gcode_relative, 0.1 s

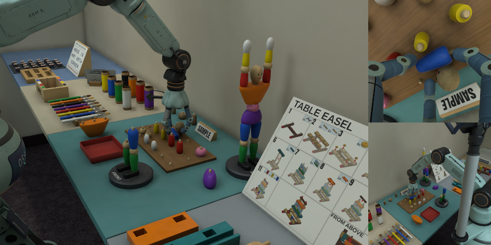R 541 215 49, -1 0 -100, 74 67 -1, 53, tips 0 -29 147, 39 22 148, -25 15 147. Base. Camera 318 -963 593, 20 90 -40, 98 -20 2

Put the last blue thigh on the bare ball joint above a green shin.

G91 G1 X-0.1 Y-0.1 Z-4.6 A0.0 B0.0 C0.0 S54.2
